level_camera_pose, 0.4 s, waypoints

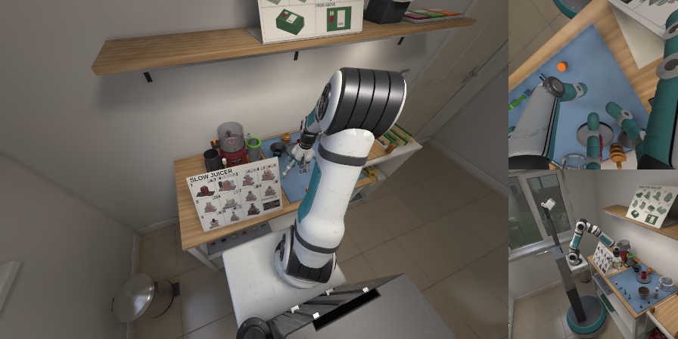R 228 673 542, 1 100 -2, -35 2 94, 38, tips 0 -27 147, 112 -37 129, 16 21 147, -16 22 147, -113 -37 129. Base. Head -20 52. Camera 857, 0 79 62, 100 0 0
R557668385501600498465502594038t500500500i500500500m500500500r500500500l500500500 B500500500 E500500

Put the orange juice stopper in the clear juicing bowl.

R578699376500600500476500597037i500501501r500501501
